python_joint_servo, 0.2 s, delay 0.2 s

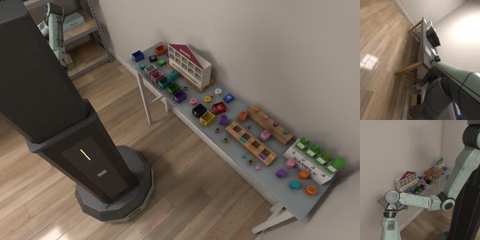R joints 30 15 101 40 -96 -93, 600 -144 180, 37 -15 -92, 38 92 0, 39, tips 19 16 148, 20 96 150, 8 52 89, -13 48 80. Torso joints 771. Base. Camera -763 -107 1008, 45 -32 -83, -60 -80 -2
arm.servo_j([0.516, 0.265, 1.758, 0.695, -1.677, -1.630])
arm.gripper.move(0.039)
arm.move_thumb(0.019, 0.016, 0.148)
arm.move_index(0.020, 0.096, 0.150)
arm.move_middle(0.008, 0.052, 0.089)
arm.move_ring(-0.013, 0.048, 0.080)
torso.move(0.771)
base.move(0.000, 0.000, 0.000)

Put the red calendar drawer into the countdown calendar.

arm.servo_j([0.516, 0.264, 1.760, 0.695, -1.677, -1.630])
arm.gripper.move(0.038)
arm.move_middle(0.008, 0.052, 0.090)
base.move(0.000, 0.000, -0.174)
